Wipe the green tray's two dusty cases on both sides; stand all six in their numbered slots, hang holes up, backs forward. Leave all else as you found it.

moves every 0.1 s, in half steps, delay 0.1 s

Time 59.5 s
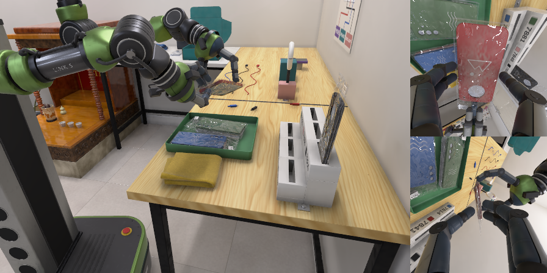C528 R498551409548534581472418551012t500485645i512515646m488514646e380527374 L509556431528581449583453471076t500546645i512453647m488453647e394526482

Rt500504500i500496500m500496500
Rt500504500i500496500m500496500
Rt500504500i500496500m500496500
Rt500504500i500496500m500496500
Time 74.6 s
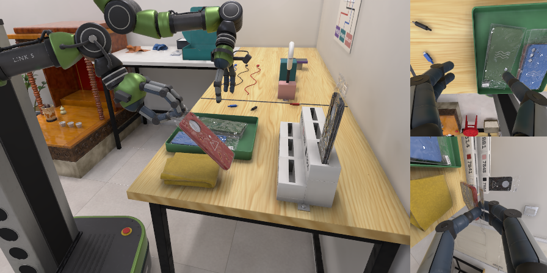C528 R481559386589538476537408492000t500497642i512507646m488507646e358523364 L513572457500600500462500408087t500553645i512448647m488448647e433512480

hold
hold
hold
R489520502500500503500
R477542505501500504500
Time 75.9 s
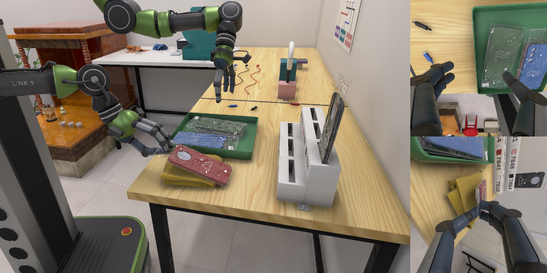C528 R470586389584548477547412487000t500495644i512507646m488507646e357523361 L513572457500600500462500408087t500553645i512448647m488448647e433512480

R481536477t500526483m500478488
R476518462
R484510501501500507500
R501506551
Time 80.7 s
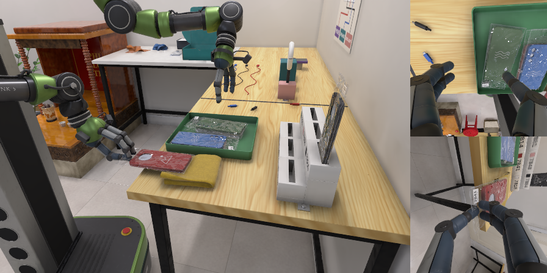C528 R443595401580555478553416485000t500493645i512508646m488508646e361520345 L513572457500600500462500408087t500553645i512448647m488448647e434512480

R461500433
R471500453
R491502511
R507500561
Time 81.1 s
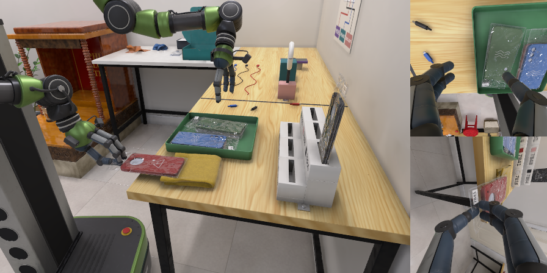C528 R438595394581555478553417486000t500493645i512508646m488508646e356516339 L513572457500600500462500408087t500553645i512448647m488448647e433512480

R514492574501502501500
R510484558500500497500
R503484533
hold
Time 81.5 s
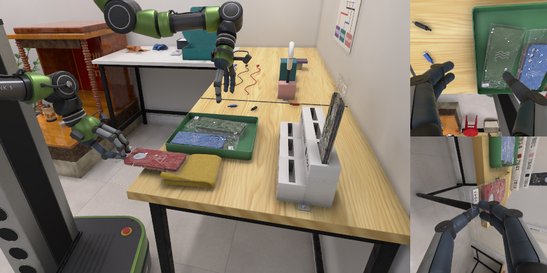C528 R439594402581554477552416485000t500493645i512508646m488508646e363519342 L513572457500600500462500408087t500553645i512448647m488448647e434512480

hold
hold
hold
hold
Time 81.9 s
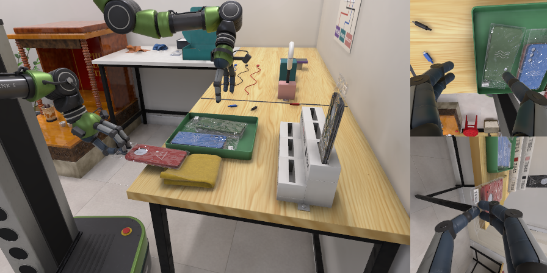C528 R439592404582553478551415486000t500494644i512508646m488508646e364519342 L513572457500600500462500408087t500553645i512448647m488448647e433512480

Rt500506497i500487492m500487492
Rt500509495i500486492
Rt500512493
Rt500518490i500489494m500490494
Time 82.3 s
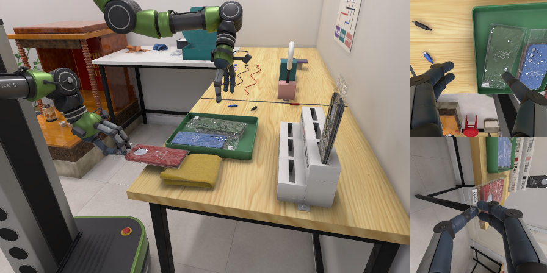C528 R439592404581554478552416486000t500491645i512505644m488506644e364519342 L513572457500600500462500408087t500553645i512448647m488448647e433512480

Rt500521489
hold
hold
hold
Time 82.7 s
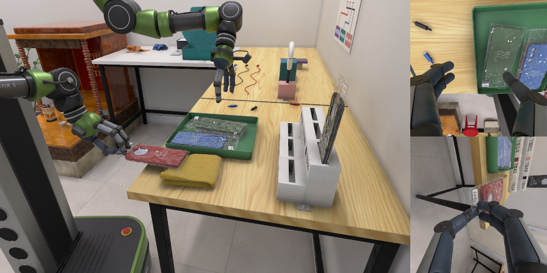C528 R439592404581554478552416486000t500492644i512506644m488507644e364519342 L513572457500600500462500408087t500553645i512448647m488448647e433512480

hold
Rt500508497i500485491m500484490
Rt500511495m500483490
Rt500515493m500484491
Rt500522489i500488493m500488493
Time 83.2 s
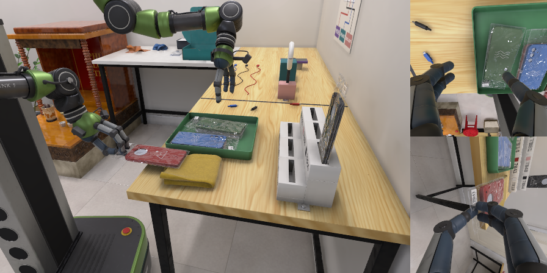C528 R439592404581554478552416486000t500490646i512503641m488504641e364519342 L513572457500600500462500408087t500553645i512448647m488448647e433512480

Rt500526485
Rt500527483
hold
hold
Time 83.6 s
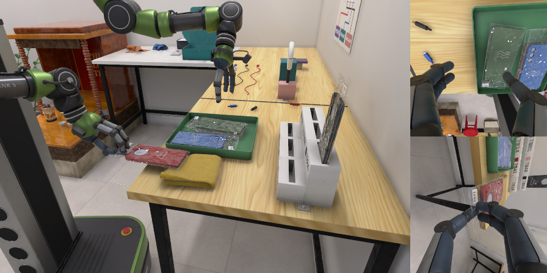C528 R439592404581554478552416486000t500492645i512504642m488505641e364519342 L513572457500600500462500408087t500553645i512448647m488448647e433512480

hold
Rt500508496i500484489m500483489
Rt500512494i500483489
Rt500517491i500484490
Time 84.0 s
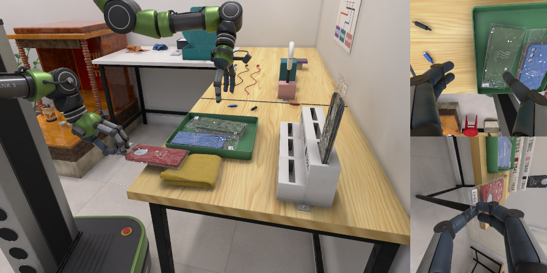C528 R439592404582554478552416486000t500490645i512503640m488503640e364519342 L513572457500600500462500408087t500553645i512448647m488448647e433512480

Rt500524488i500488493m500487492
Rm500488493
hold
hold
hold
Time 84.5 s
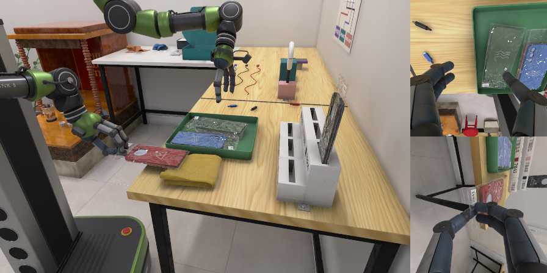C528 R439592404581554478552416486000t500490646i512502639m488502639e364519342 L513572457500600500462500408087t500553645i512448647m488448647e433512480

hold
R493474501
R489446502
R486418502499494499500
R489402502497488497500
R496400498493476493500
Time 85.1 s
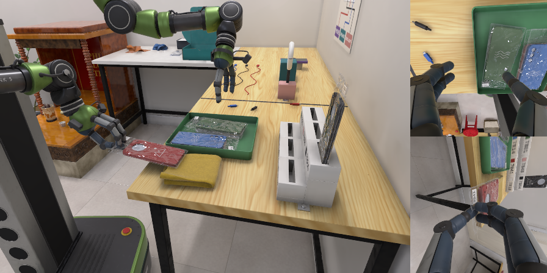C528 R438586405581554479552416486000t500490645i512502639m488502639e364518340 L513572457500600500462500408087t500553645i512448647m488448647e433512480

R506404495488464487500
R516414491482450481500
R526422487476440476500
R533432483471432475500
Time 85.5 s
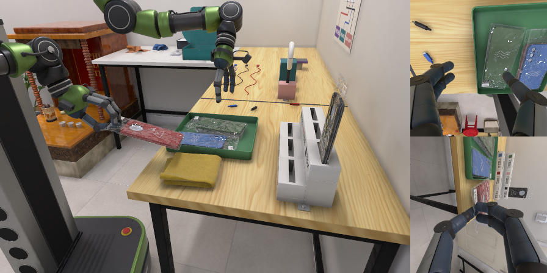C528 R439570404587548492549413500000t500491645i512502639m488502639e361515333 L513572457500600500462500408087t500553645i512448647m488448647e433512480

R539438483467428473500
R543444482463426471500
R546450482460426471500
R550456481456428470500
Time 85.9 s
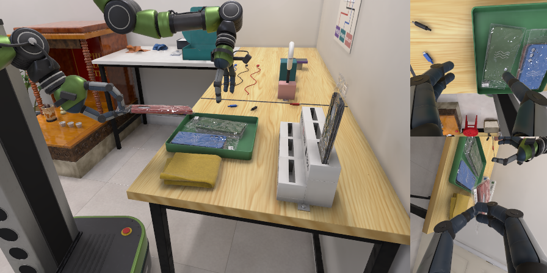C528 R446559402591537520530410531000t500491645i512502639m488502639e346509331 L513572457500600500462500408087t500553645i512448647m488448647e433512480

R553460481455432471500
R558462480449434471500
R563464477442434469500
R569464475436434469500
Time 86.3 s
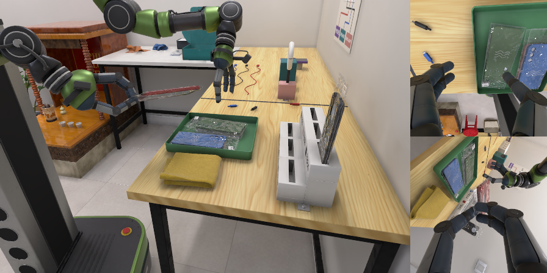C528 R454552400582532547498419558000t500491645i512502639m488502639e328508354 L513572457500600500462500408087t500553645i512448647m488448647e434512480

R571466473429438470500
R571468473425442471500
R569470475422446471500
R569470478419450474500
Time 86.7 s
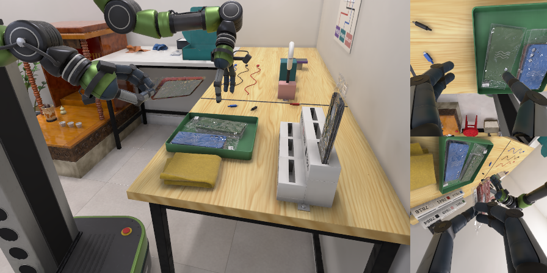C528 R466547397568540561462448577000t500491645i512502639m488502639e334514371 L513572457500600500462500408087t500553645i512448647m488448647e434512480

R569472480418454475500
R569474480415460475500
R567476485413464476500
R563478486412468478500
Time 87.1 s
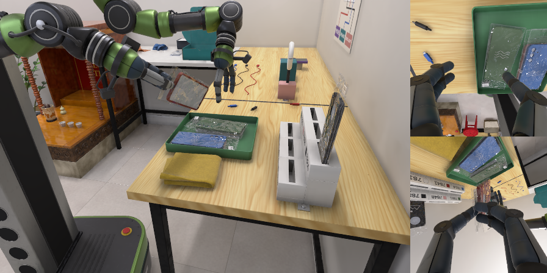C528 R477543393559559555436492576000t500491645i512502639m488502639e347520373 L513572457500600500462500408087t500553645i512448647m488448647e433512480

R561478487410472479500
R557480488409476480500
R553482490412480481500
R547484492416482482500
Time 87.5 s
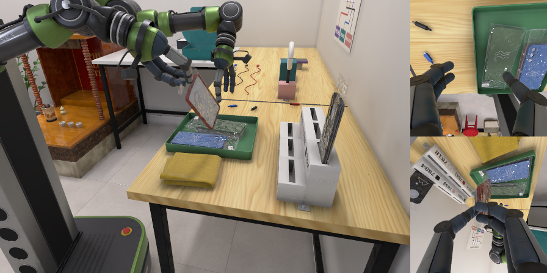C528 R488540390559575531425536556000t500491645i512502639m488502639e358524371 L513572457500600500462500408087t500553645i512448647m488448647e433512480

R543486493422486482500
R536488495430488486500
R530490497443492488500
R520494498458494492500
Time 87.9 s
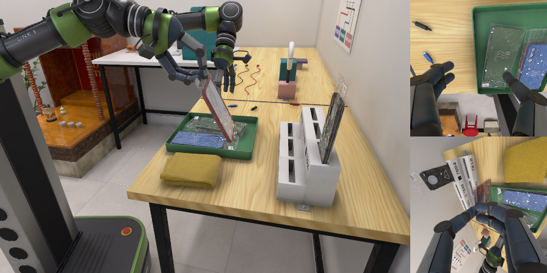C528 R496538388564576501426562526000t500491645i512502639m488502639e365525370 L513572457500600500462500408087t500553645i512448647m488448647e433512480

R510496499476496495500
hold
R499498499
hold
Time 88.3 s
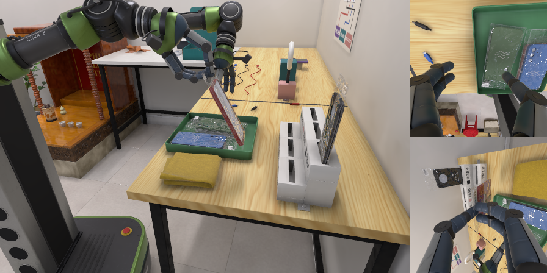C528 R499537387567573489428568512000t500491645i512502639m488502639e368526370 L513572457500600500462500408087t500553645i512448647m488448647e433512480

hold
hold
hold
R524496505501502507500
R550494511504504516500 L499498499
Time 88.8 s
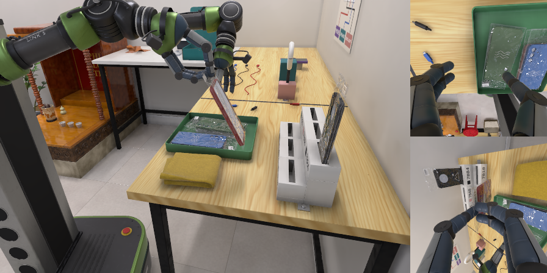C528 R499537387567573489428568512000t500491645i512502639m488502639e368526370 L513572457500600500462500408087t500553645i512448647m488448647e433512480

R581490518505506526500 L498500491500498497500
R604490522507508534500 L497502481500496497500
R621488525508508539500 L491502470
R631488524510508540500 L488500463
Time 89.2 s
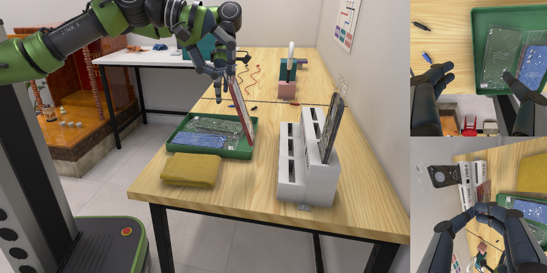C528 R512537390555583489419556517000t500491645i512502639m488502639e384526375 L513572455501600500463500407087t500553645i512448647m488448647e433513480

R632488523510506540500 L485498457
R629490520508506539500 L485496454
R618494517507504534500 L485496454500502500500
R604502513506504527500 L485496457
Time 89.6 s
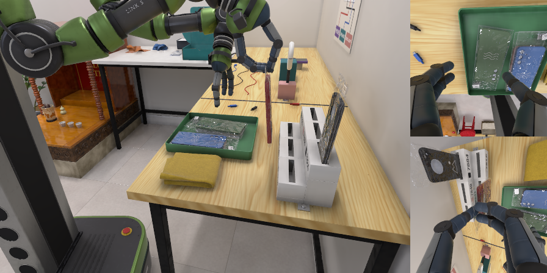C528 R534536393534593491409536523000t500491645i512502639m488502639e415520382 L511572449501600500464501407087t500553645i512448647m488448647e431514478

R579512504 L486498461499504501500
R552518498 L489498467
R527516497501500501500
R511508498 L495496488
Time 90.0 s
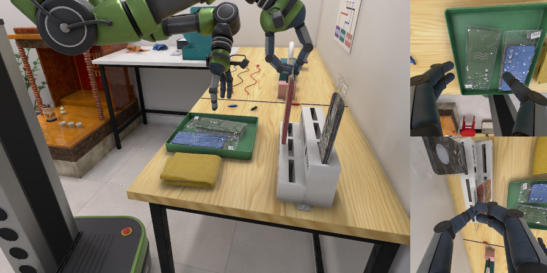C528 R547538394525597493407526525000t500491645i512502639m488502639e433510385 L509572442500600500462500408087t500553645i512448647m488448647e430514475

hold
hold
hold
hold
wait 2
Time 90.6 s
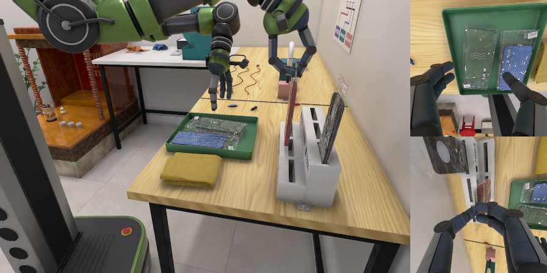C528 R548539394525597493407526525000t500491645i512502639m488502639e435509385 L509572441500600500462500408087t500553645i512448647m488448647e430514475

R497496497
hold
hold
hold
R504502499 L499520501
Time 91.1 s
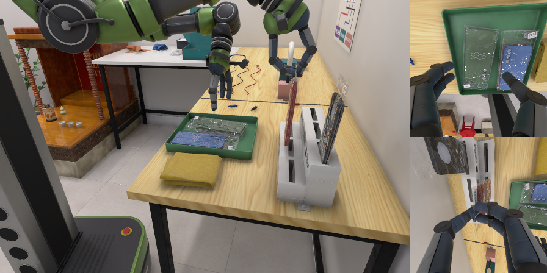C528 R548539394525597493407526525000t500491645i512502639m488502639e435509385 L509572441500600500462500408087t500553645i512448647m488448647e430514475

R510506499499498501500 L497544503500502500500
R514508498 L497568503
R514512498 L497578503500504500500
R511514498 L499576501
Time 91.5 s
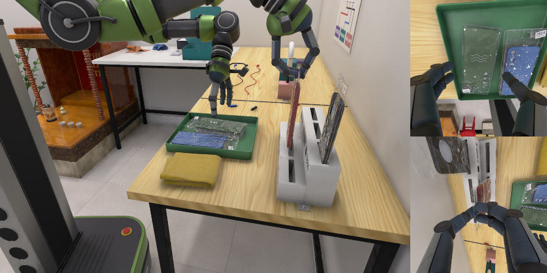C528 R550540393525597493406526524000t500491645i512502639m488502639e436508385 L509580442500600500461500408087t500553645i512448647m488448647e431513475

R506516497 L496564501
R501516499 L496548501
R497518500499500499500 L497532500
R496518501 L497518500
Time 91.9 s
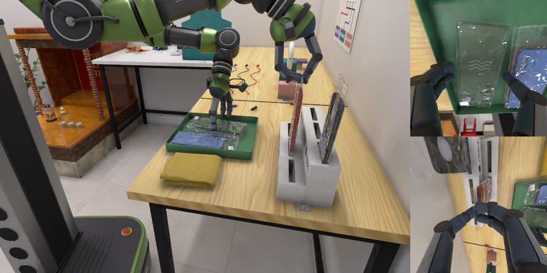C528 R552543393524597493406525524000t500491645i512502639m488502639e437507385 L509590442500600500460500408087t500553645i512448647m488448647e433512474

R497514503 L497508500
R497508500
hold
hold
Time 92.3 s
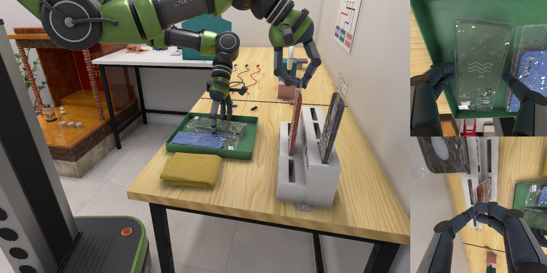C528 R551546393525597492406526523000t500491645i512502639m488502639e436508385 L509592442500600500460500408087t500553645i512448647m488448647e434511474

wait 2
R497504500 Lt500491500i500507500m500508500
R499508501 Lt500488500i500511500m500511500
R499514501 Li500511500m500511500
R499518501 Lt500499500i500499500m500499500
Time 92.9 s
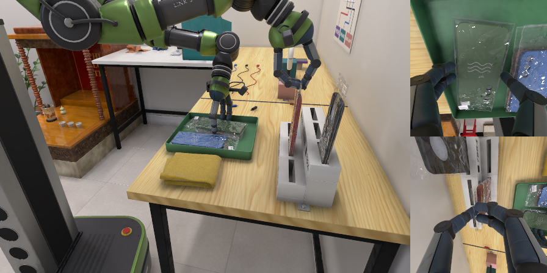C528 R551546393525597492406526524000t500491645i512502639m488502639e436508385 L509592442500600500460500408078t500548645i512452647m488452647e434511474

R497520500 Lt500496500i500501500m500501500
R497520500
R497518500 Lt500493500i500504500m500505500
R497514500 L499498501i500505500
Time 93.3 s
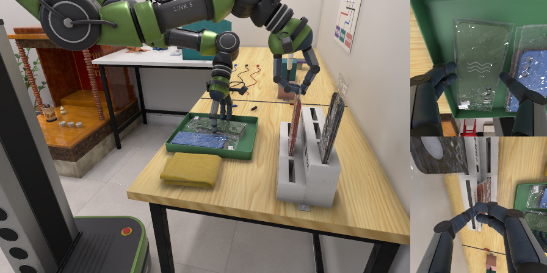C528 R551550393525597492406526523000t500491645i512502639m488502639e436508385 L509592442500600500460500408078t500547645i512452647m488452647e434511474

R497510500
L499496501m500505500
hold
hold
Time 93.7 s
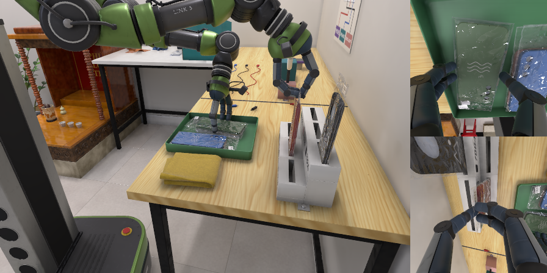C528 R551552393525596492406526523000t500491645i512502639m488502639e436508385 L509592442500600500460500408077t500546645i512453647m488453647e434511474

Lt500493500i500506500m500507500
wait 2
Rt500512495i500494497m500493497 L497492500
Rt500501500i500499500m500499500 L497484500
Rt500499500i500501500m500501500 L497472500
Rt500497499i500503500m500503500 L497458500500498500500
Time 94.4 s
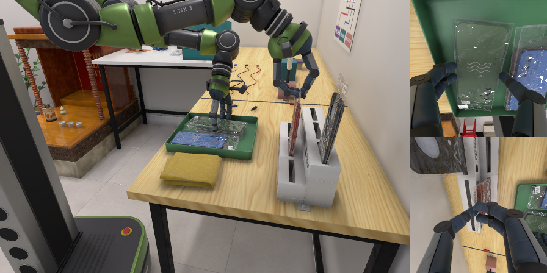C528 R551552393525596492406526523000t500490646i512502639m488502639e436508385 L509591442500600500460500408076t500546645i512453647m488453647e434512474

R496500501t500497499i500504500m500504500 L499442499500490500500
R496496501t500489499i500512503m500512503 L499428496501480499500
R493480501t500486500i500519506m500519506 L498426491499468499500
R486464502i500516506 L498430489496458498500
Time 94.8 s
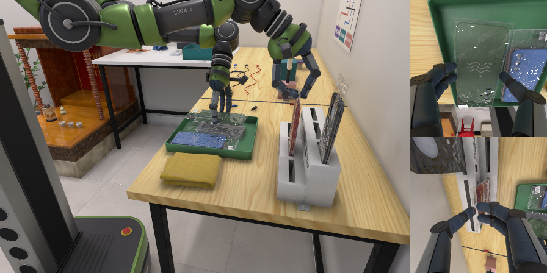C528 R551552393525597492406526523004t500485645i512506640m488506640e436508385 L509583442500600500464500407076t500546645i512453647m488453647e431514475

R470446506506504500500t500494500i500511504m500511504 L496438487493448498500
R451436509514510501500i500505502m500505502 L498444486490442498500
R433438510527522503500i500503501m500503501 L498450486487438498500
R417450510538534503500i500502501m500502501 L498454486483436499500
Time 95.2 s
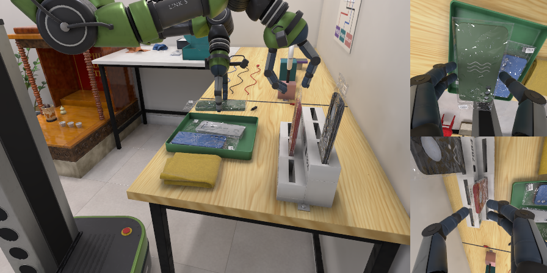C528 R548545394525597494407525526032t500474645i512522646m488523645e433510385 L509572440502600497491497400076t500546645i512453647m488453647e424517476

R406464510548546505500 L498460486480434499500
R398476510554556505500 L498466486476432500500
R391488511561564507500i500501500 L499470484472432499500
R388498511565568506500 L498472486469432499500
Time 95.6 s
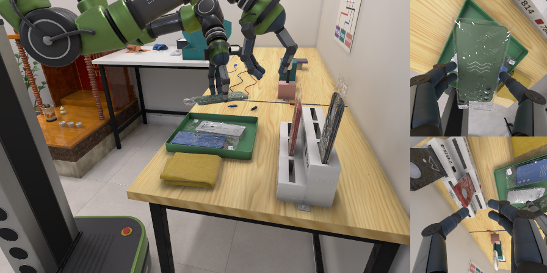C528 R533538396524596513415515551034t500474645i512524646m488525646e424515383 L509565437504599488528487405076t500546645i512453647m488453647e417520478

R386508512565572506500 L498474486466434498500
R388514511565574506500 L495476486463436498500
R391520511563574507500 L496480487462440500500
R395524509562574508500 L496480487460446498500
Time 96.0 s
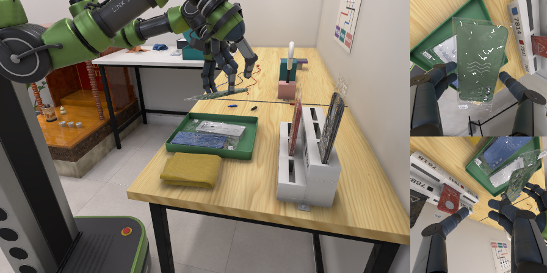C528 R515538399532588536442488581034t500474645i512525646m488525646e409522379 L509561434512596473561472426076t500546645i512453647m488453647e407523479

R403528510556570508500 L498482489460452498500
R413528509552566507500 L496484490463458498500
R428526507544556506500 L495486491466464498500
R442522504534546504500 L495488494470472500500
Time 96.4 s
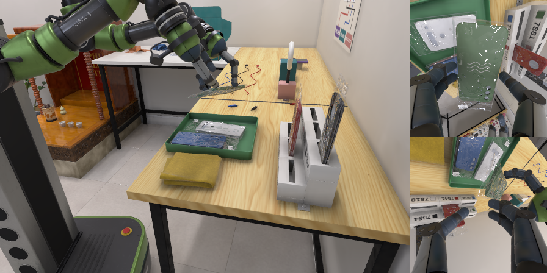C528 R500542401547575547478458588034t500474645i512525646m488525646e391526376 L509558432522588457579458454076t500546645i512453647m488453647e399525481

R464514503521530502500 L494490497480482499500
R482508501 L497494500
R493502501
hold
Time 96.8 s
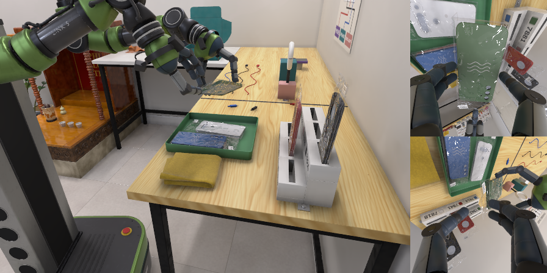C528 R493545402556568547497445583034t500474645i512525646m488525646e382527374 L509556431528582449583453471076t500546645i512453647m488453647e394526482

hold
hold
hold
R505504514
R514510528
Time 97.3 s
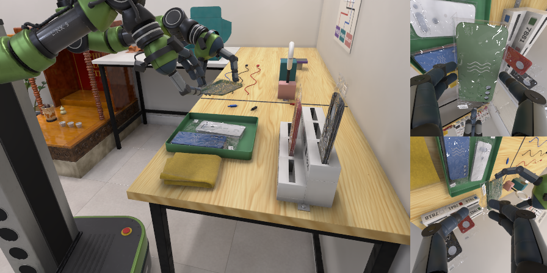C528 R492545402556568547497444583034t500474645i512525646m488525646e381527374 L509556431528581449583453471076t500546645i512453647m488453647e394526482

R522516542
R526518546
R524516544
R518512538
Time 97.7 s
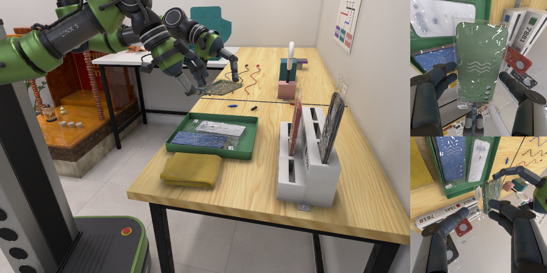C528 R496548407556568547497445583034t500474645i512525646m488525646e385526375 L509556431528581449583453471076t500546645i512453647m488453647e394526482

R510506523
hold
hold
hold
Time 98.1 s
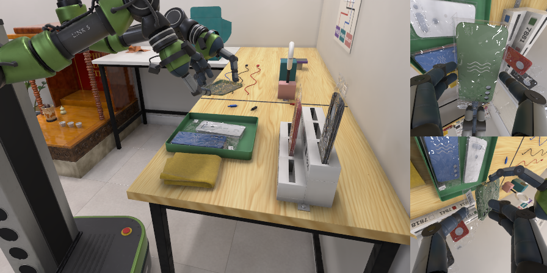C528 R498549412556568547497445583034t500474645i512525646m488525646e388526376 L509556431528581449583453471076t500546645i512453647m488453647e394526482

Rt500508500i500491500m500492500
Rt500518499i500481494m500481494
Rt500518499i500480493m500480493
Rt500516497i500480491m500480491
Ri500483492m500483492
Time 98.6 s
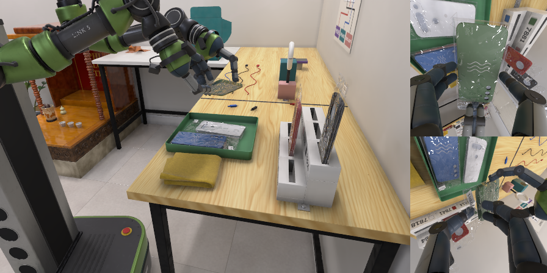C528 R498549412556568547497445583005t500488645i512510642m488510642e388526376 L509556431528581449583453471076t500546645i512453647m488453647e394526482

Rt500510497i500484492m500484492
Rt500514495i500484490m500483489
Ri500483488m500483488
Ri500483488m500483488
